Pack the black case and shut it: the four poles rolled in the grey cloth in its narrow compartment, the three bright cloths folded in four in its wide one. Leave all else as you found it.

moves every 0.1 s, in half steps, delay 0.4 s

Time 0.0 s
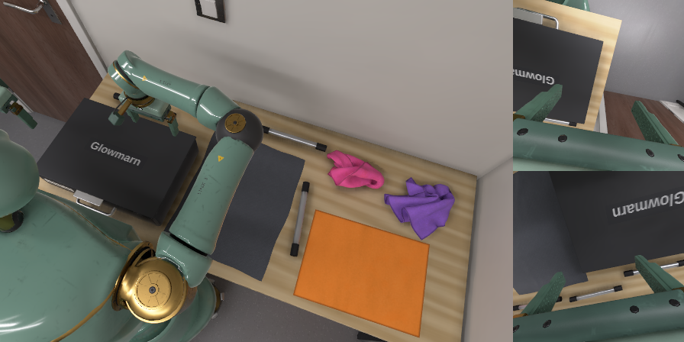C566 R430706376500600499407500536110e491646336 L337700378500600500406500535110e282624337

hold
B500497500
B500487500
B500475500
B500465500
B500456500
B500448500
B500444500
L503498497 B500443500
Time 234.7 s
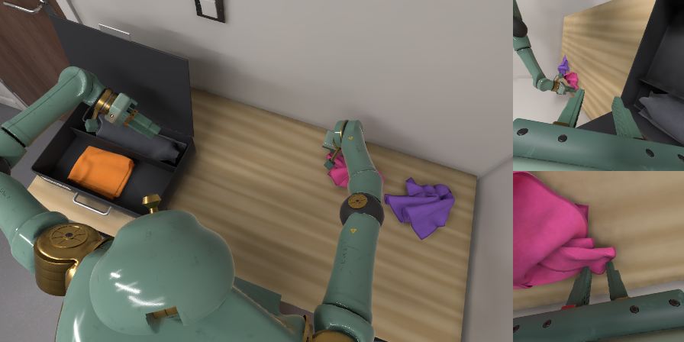C566 R568760386510597524407500536024e556680306 L430709372576557470447582520044e354672325

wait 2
R499502498500500500495
R499504498499508503500
R499504498499514504495
hold
R501504497501504502496
hold
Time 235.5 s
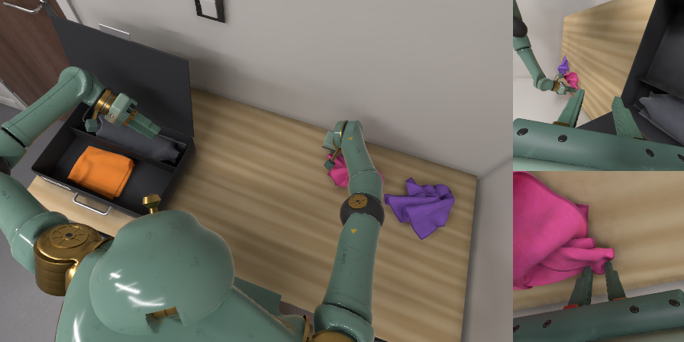C566 R568760386510596524407500537019e556680306 L430709372576557470447582520044e354672325

R499504498500500500496
hold
R499504498500500500497
hold
hold
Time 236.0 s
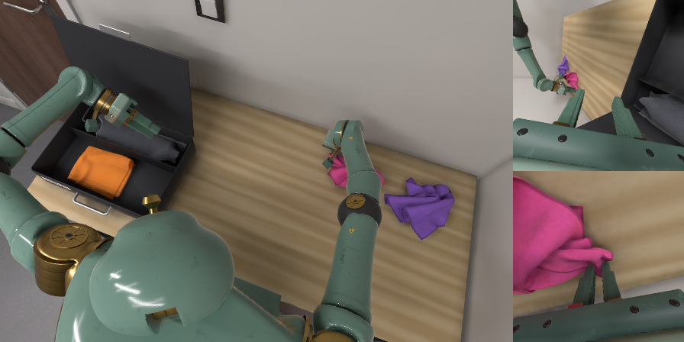C566 R568760386510597524409499542008e555680306 L430709372576557470447582520044e354672325

hold
R499502498
hold
R501504497
hold
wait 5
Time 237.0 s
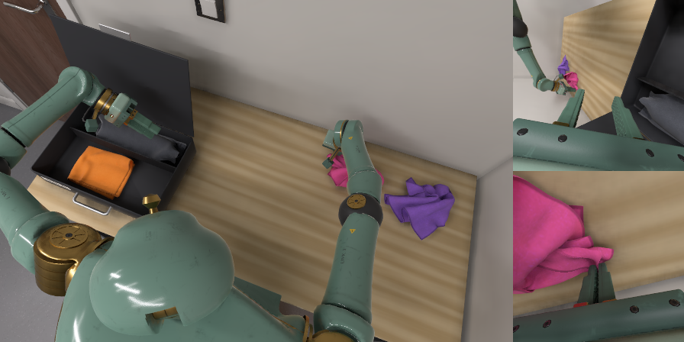C566 R568760386510597524409499542003e556680306 L430709372576557470447582520044e354672325

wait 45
R499492496
R497480492500502500500
R496460489501504502500
R494440483501506502500
R491430480501506502500
R491426480499506504500
R491426480499506504500
R491426480499506503500
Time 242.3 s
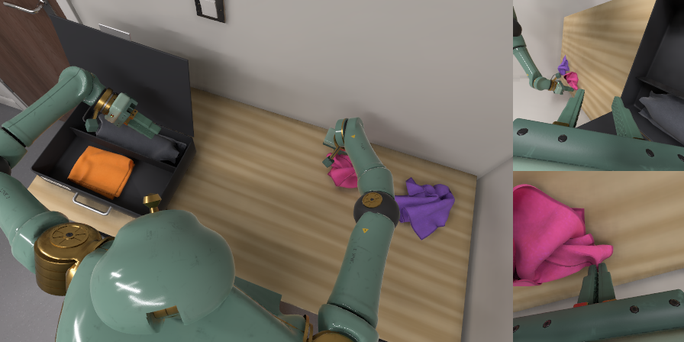C566 R567752384510596524410498544003e565670304 L430709372576557470447582520044e354672325

R489426480501506502500
R489426480501506502500
R485428480501506504500
R480430477504508507500
R475430477506510506500
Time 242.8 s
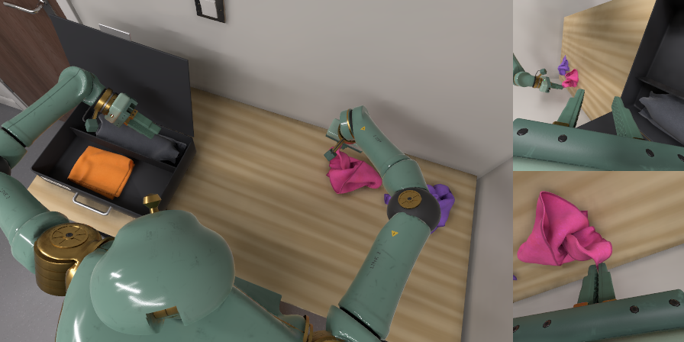C566 R565734379509597524413496549003e573656300 L430709372576557470447582520044e354672325

R473430477506510506500
R471430476507508508500
R471432476507508508500
R473432475506508506500
R472432478506508506500
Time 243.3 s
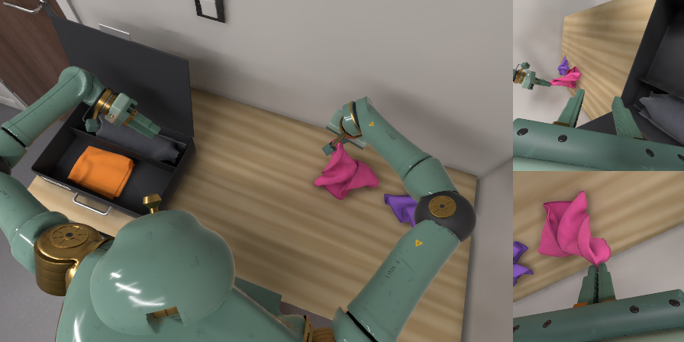C566 R560715373508596528417491555003e578642293 L430709372576557470447582520044e354672325

R472432478509510508500
R471432476509510508500
R473432475506508506500
R473434477506508506500e497462473
R472434478507508508500
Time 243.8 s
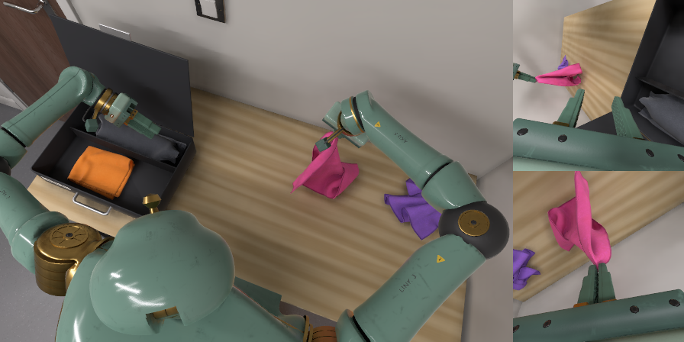C566 R552695366504593535423480561003e582629283 L430709372576557470447582520044e354672325

R471432476507508508500
R469436477508508506500
R463442479506508506500
R453450484505510509500
R443458487503510514500
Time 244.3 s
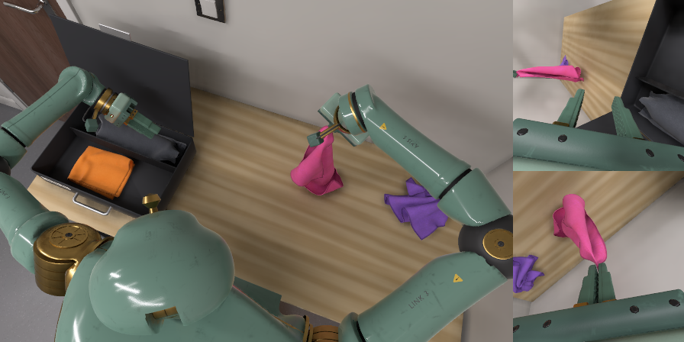C566 R544676360501591542430471565003e582619275 L430709372576557470447582520044e354672325

R435466488501510516500
R431468489503510516500
R429468490503512514500
R429468490501512515500
R429470490501510516500
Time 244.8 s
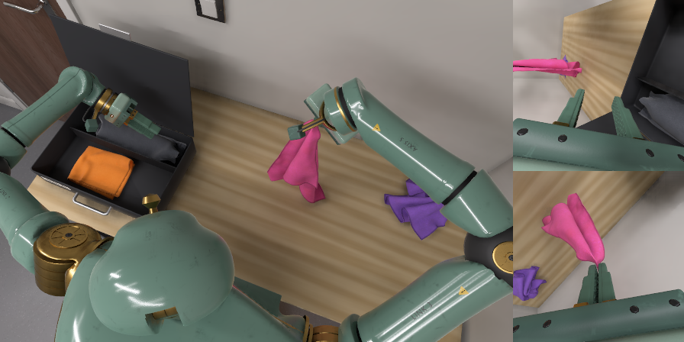C566 R532664356497589546439462569003e580614273 L430709372576557470447582520044e354672325

R429472490503510516500
R431470489503510516500
R431468489503510516500e466480507
R430468492503510516500
R430468492503510516500
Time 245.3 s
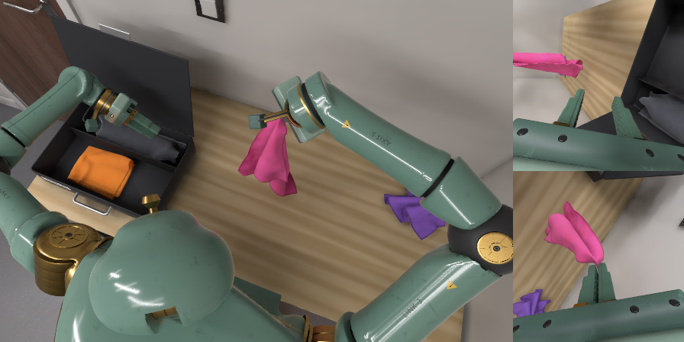C566 R513656353490587548453453575003e573610276 L430709372576557470447582520044e354672325

R434470491503510514500
R438472491503508514500
R453480492502506512500
R471488495500504506500
R487492498501502504500
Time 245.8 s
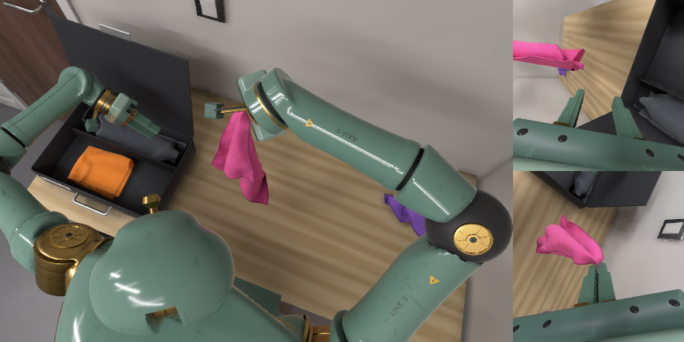C566 R492647350482584552469446578003e561604280 L430709372576557470447582520044e354672325

hold
hold
hold
hold
hold
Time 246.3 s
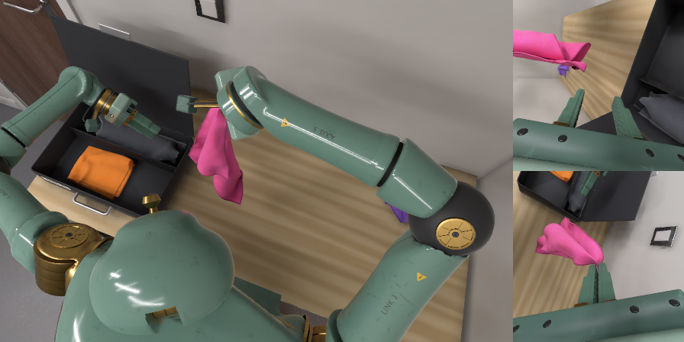C566 R484644349479582553475443578003e557603281 L430709372576557470447582520044e354672325

hold
hold
hold
hold
hold
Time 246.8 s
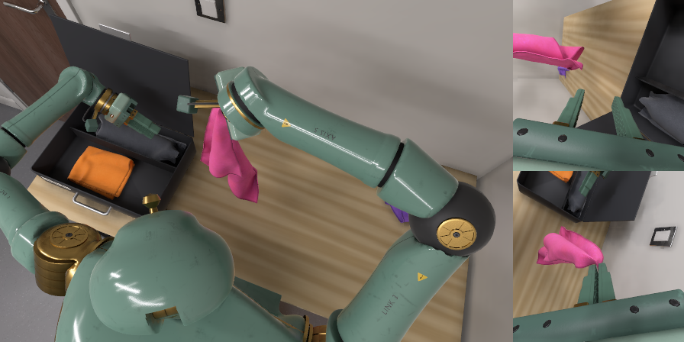C566 R484644349479582553475443578003e557603281 L430709372576557470447582520044e354672325

hold
hold
hold
hold
hold
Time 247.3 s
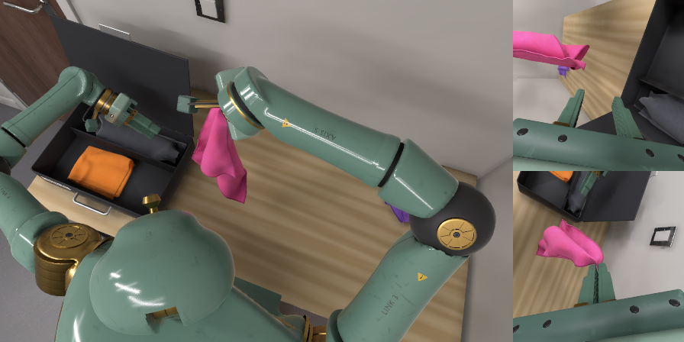C566 R484644349479582553475443578003e557603281 L430709372576557470447582520044e354672325

hold
hold
hold
hold
hold
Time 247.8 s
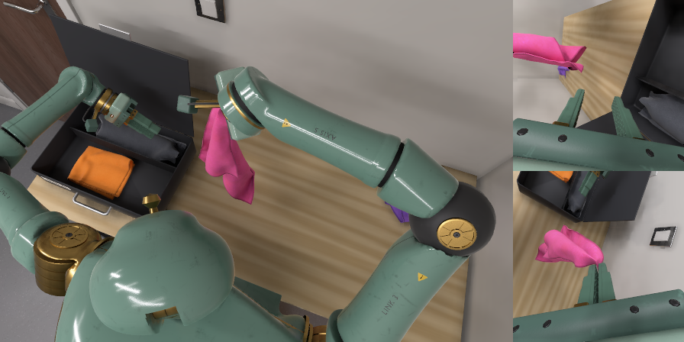C566 R484644349479582553475443578003e557603281 L430709372576557470447582520044e354672325

hold
hold
hold
hold
hold
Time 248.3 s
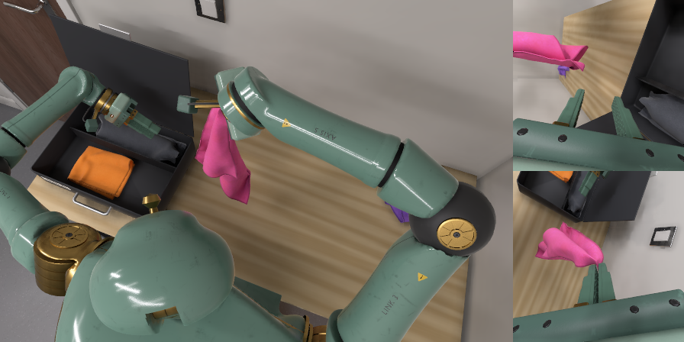C566 R484644349479582553475443578003e557603281 L430709372576557470447582520044e354672325

hold
hold
hold
hold
hold
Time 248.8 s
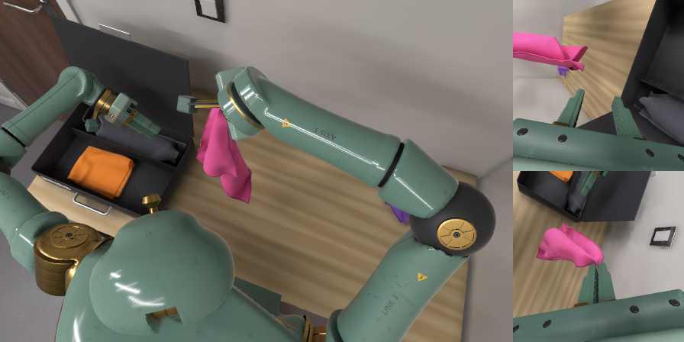C566 R484644349479582553475443578003e557603281 L430709372576557470447582520044e354672325

hold
hold
hold
hold
hold
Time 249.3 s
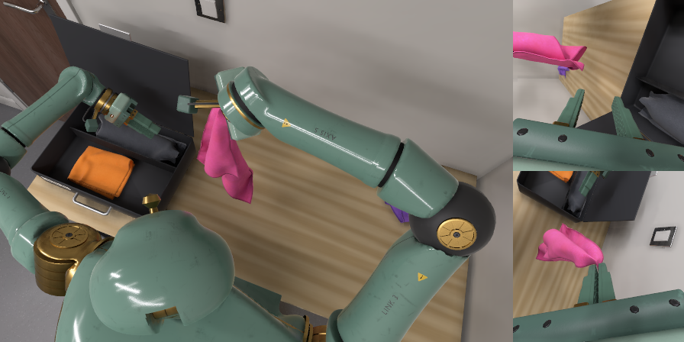C566 R484644349479582553475443578003e557603281 L430709372576557470447582520044e354672325

hold
hold
hold
hold
hold
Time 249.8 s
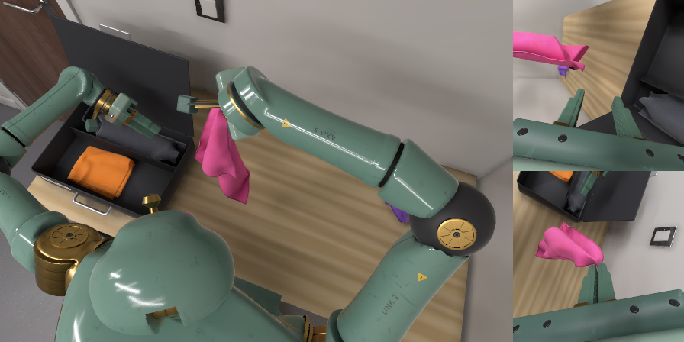C566 R484644349479582553475443578003e557603281 L430709372576557470447582520044e354672325

hold
hold
hold
hold
hold
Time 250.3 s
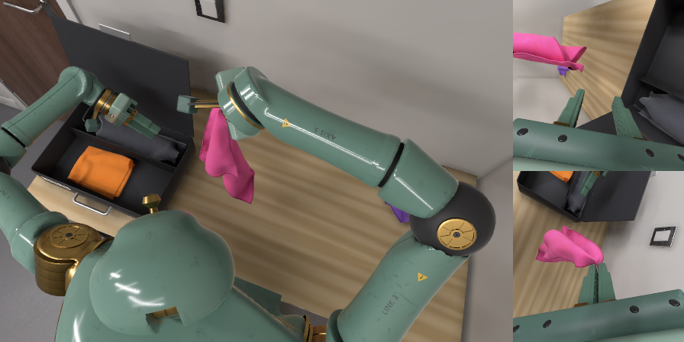C566 R484644349479582553475443578003e557603281 L430709372576557470447582520044e354672325

hold
hold
hold
hold
hold
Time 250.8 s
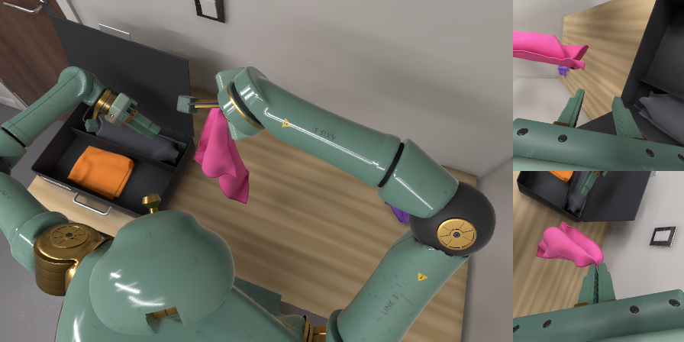C566 R484644349479582553475443578003e557603281 L430709372576557470447582520044e354672325

hold
hold
hold
hold
hold
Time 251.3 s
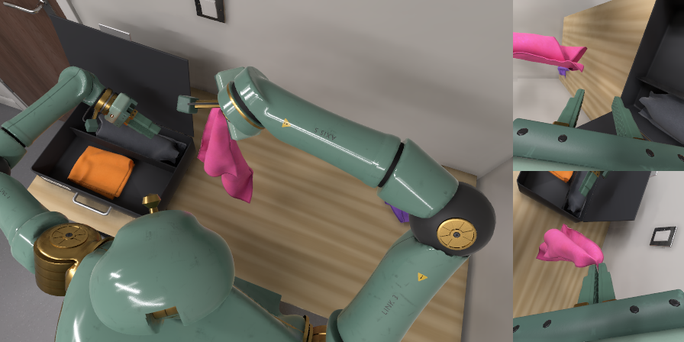C566 R484644349479582553475443578003e557603281 L430709372576557470447582520044e354672325

hold
hold
hold
hold
hold
hold
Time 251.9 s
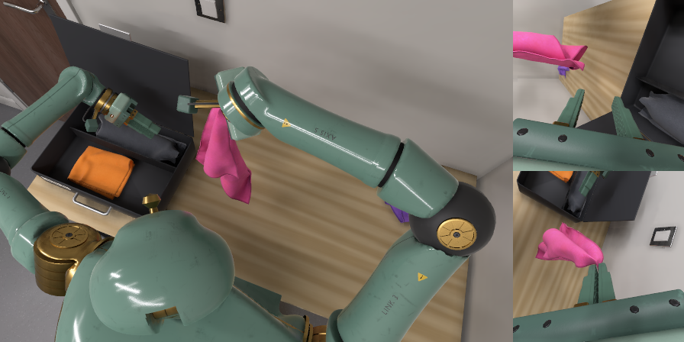C566 R484644349479582553475443578003e557603281 L430709372576557470447582520044e354672325

hold
hold
hold
hold
hold
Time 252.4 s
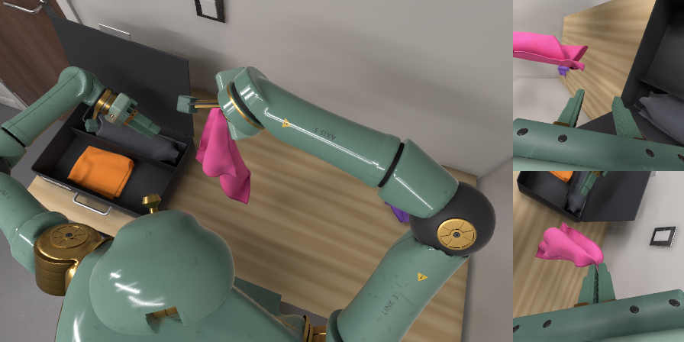C566 R484644349479582553475443578003e557603281 L430709372576557470447582520044e354672325

hold
hold
hold
hold
hold
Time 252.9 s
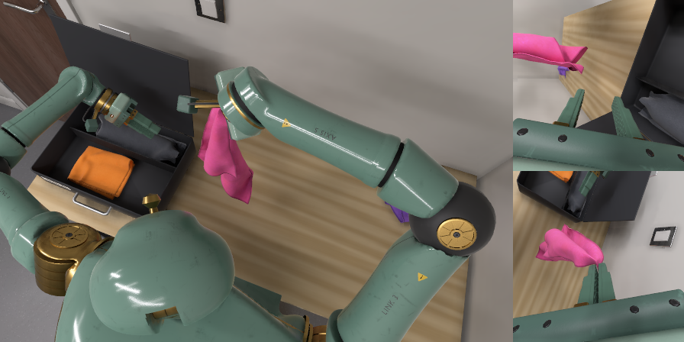C566 R484644349479582553475443578003e557603281 L430709372576557470447582520044e354672325

hold
hold
hold
hold
hold
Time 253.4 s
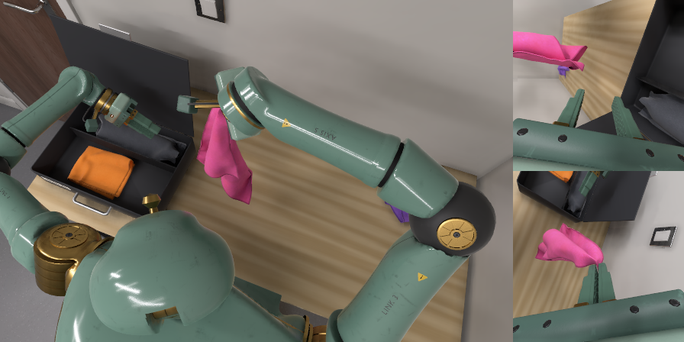C566 R484644349479582553475443578003e557603281 L430709372576557470447582520044e354672325

hold
hold
hold
hold
hold
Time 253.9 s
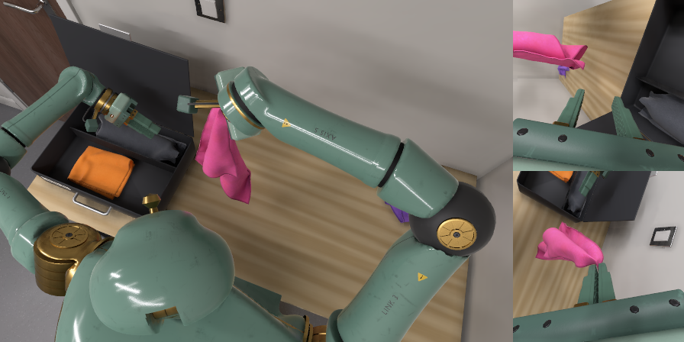C566 R484644349479582553475443578003e557603281 L430709372576557470447582520044e354672325

hold
hold
hold
hold
L501498497504502499500
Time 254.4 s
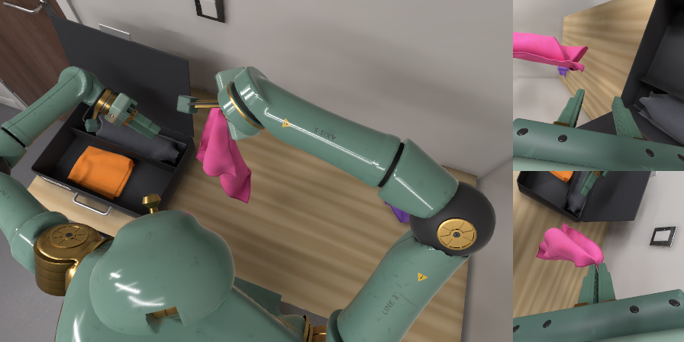C566 R484644349479582553475443578003e557603281 L430709372576557470447582520044e354672325

L505500496509506497500
L509500495515510493500
L513500494520514489504
L515500493523516488500
L516500492526516489500
L516500492526516489500
L514500491525516487500
L514500491525516487500
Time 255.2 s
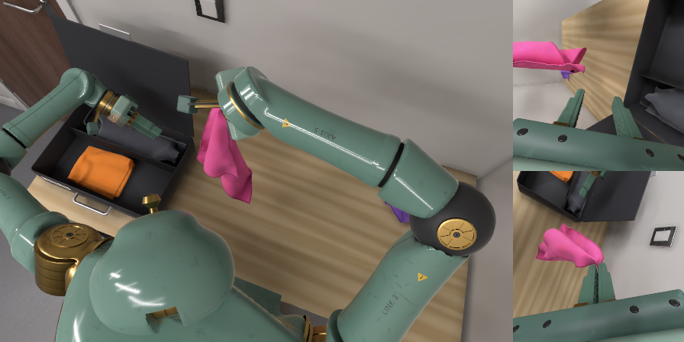C566 R484644349479582553475443578003e557603281 L432709371577556470453582533048e354673325

L514500491525516487503
L516500492525518487500
L516500492525518487496
L516500490523516488500
L514500491525516487500
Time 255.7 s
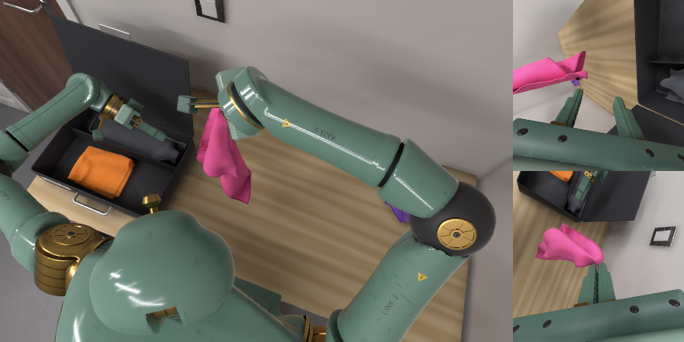C566 R484644349479582553475443578003e557603281 L436710369579555472469575559048e354674325

L514500491526516489500
L516500490526516489500
L516500492525516487500
L514500491523516488504
L514498491523516488500
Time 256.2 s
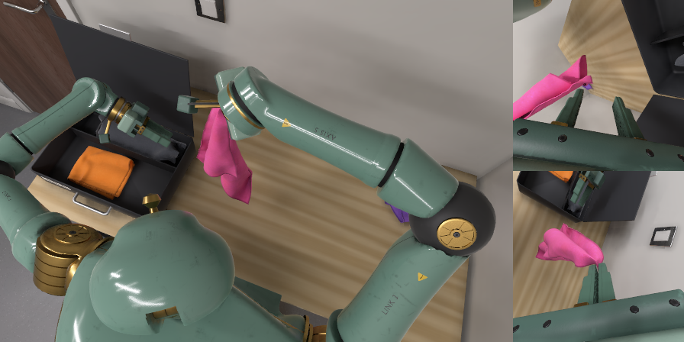C566 R484644349479582553475443578003e557603281 L440710367580552471489560579047e354676325

L516500490525518487500
L516500492525518487500
L515500493526516489500
L514502491526516489500e503504501
L516500490525516487500
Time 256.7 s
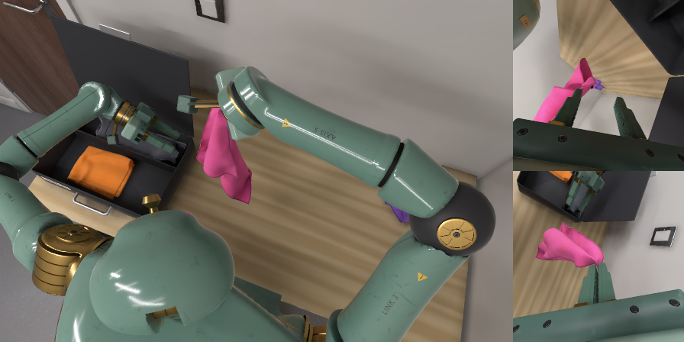C566 R484644349479582553475443578003e557603281 L445710365581550471508540591051e355679325

L516498490523516488503
L514500491521514489500
L509500495516510492500
L505500496511506496496
L503500497506504498500
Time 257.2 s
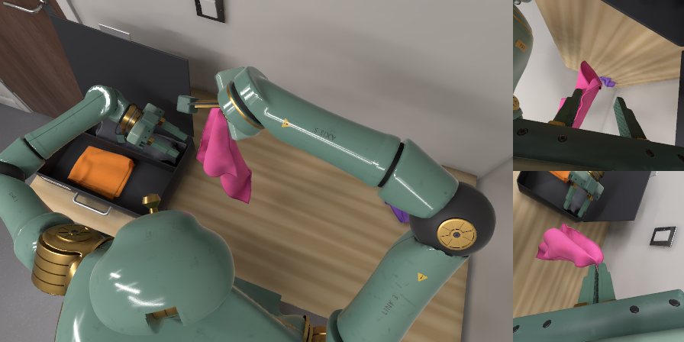C566 R484644349479582553475443578003e557603281 L450711363582548469529512595051e357682326

hold
hold
hold
hold
hold
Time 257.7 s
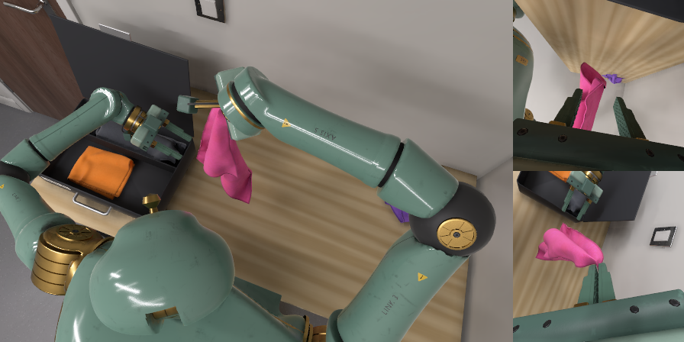C566 R484644349479582553475443578003e557603281 L451711362582547468536499593050e358684326

hold
L503502497
L511504494500500500503
L520510489
L525516487500500500494
L529518486
L531518485
L531518485499500498500
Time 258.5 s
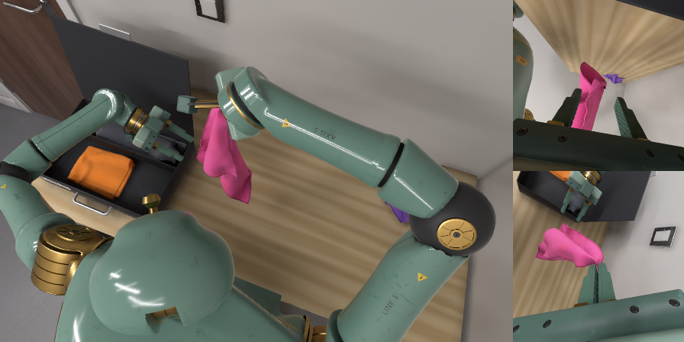C566 R484644349479582553475443578003e557603281 L453712361582547468536500593053e358685326

L529518486
L520512489
L512508492500498500503
hold
L501500497500500500496
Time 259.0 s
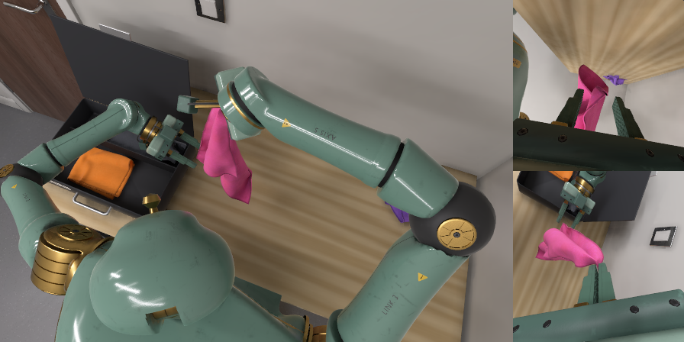C566 R484644349479582553475443578003e557603281 L462717357583546468536500593047e362691327

hold
L500498500500500500485
hold
hold
hold
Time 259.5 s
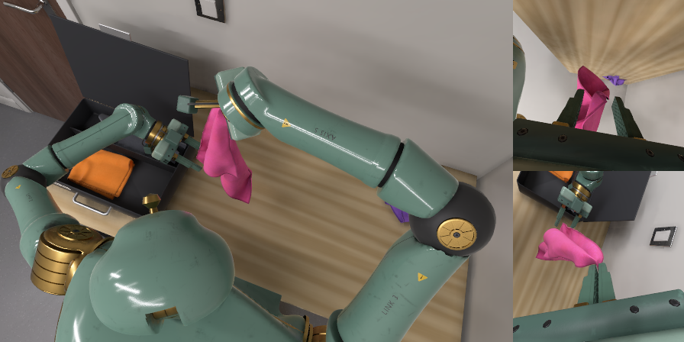C566 R484644349479582553475443578003e557603281 L464719356583546468536500593045e363692327

L500500500500500500485
hold
hold
hold
L499498498500500500493
L499498498500500500493
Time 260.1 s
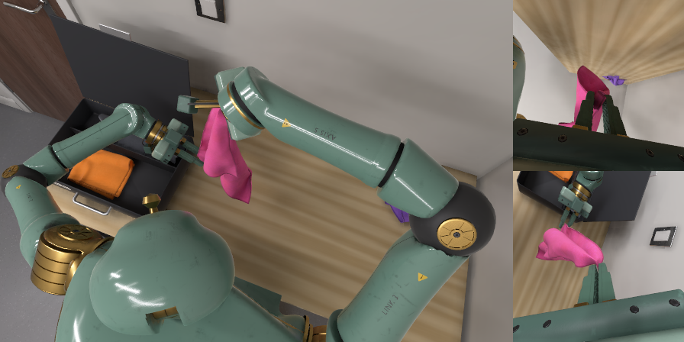C566 R484644349479582553475443578003e557603281 L464719356583546468536500593015e363692327

L499500498500500500495
hold
hold
hold
hold
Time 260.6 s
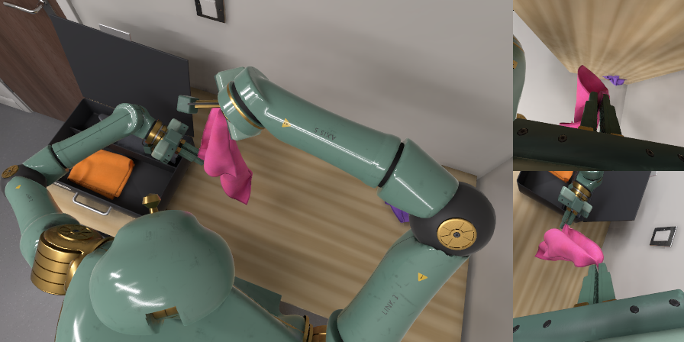C566 R484644349479582553475443578003e557603281 L464718356583546468536500593006e363692327

hold
hold
hold
hold
hold
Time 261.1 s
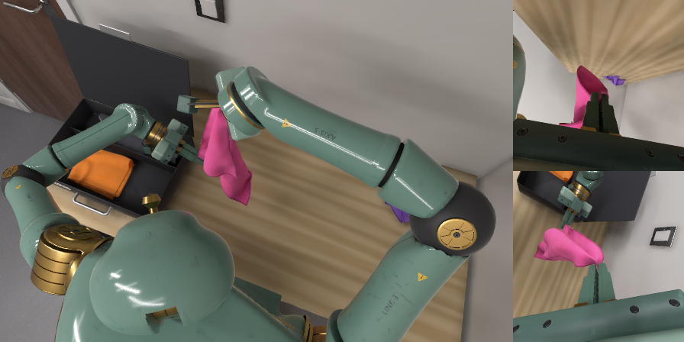C566 R484644349479582553475443578003e557603281 L464719356583546468536500593002e363692327

R508502497498502501500 L503496501501500504500
R516506497496504501500 L505490503502500506500
R530512494495508504500 L508484506505498509500
R542516492493510504500 L509480508508498512500
R548518492491512505500 L509476508510498516500
R550520492491514505500 L511474509510498516500
R550522492491512505500 L512474511510498516500
R551520494491512503500 L510476511508498516500
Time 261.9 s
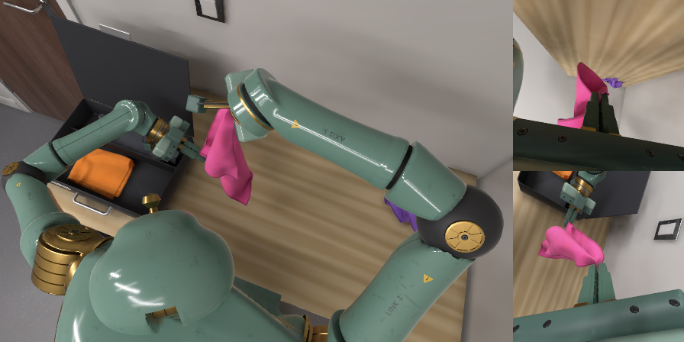C566 R489646348480583551480445581003e560604280 L465716357580552470535499594002e364690329

R551520494491514503500 L509474509508496516500
R548520492491514505500 L509474509510496516500
R548520492491512505500 L509474509510498516500
R550520492491512505500 L510474511510498516500
R551520494491512505500 L510474511510498516500
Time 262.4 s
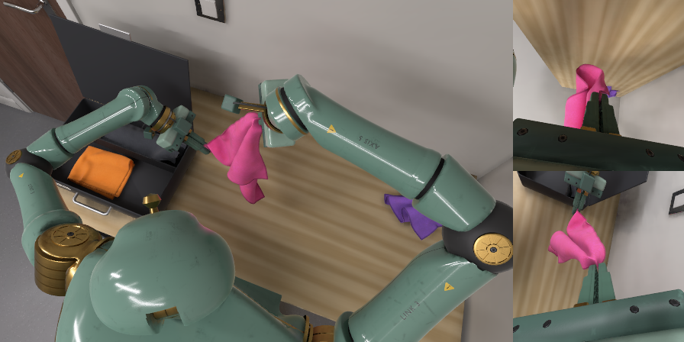C566 R504652347482587546494452588003e571608276 L468709361571567477533497594002e368684336

R549522494492512503500 L509476509510498516500
R546524493492514503500 L509476509510498516500
R545526496491514503500e518510485 L512476511510498516500
R546528497491512503500 L514478510510498516500
R544530500492512501500 L514480510509498514500
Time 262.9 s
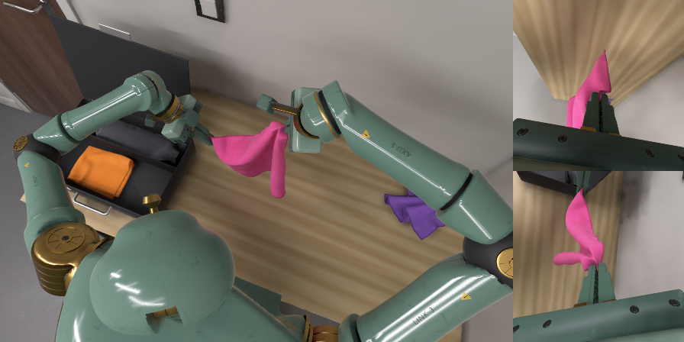C566 R517657345483589542505459591003e578612273 L470703363561577484532494595002e373680341

R542534501492512501500 L516480511509498514500
R540534499492512501500 L516480511510498516500
R540534501492512501500 L516480509511498515500
R540534501492512501500 L516480509511498513500
R540534499490512501500 L516480511509500514500
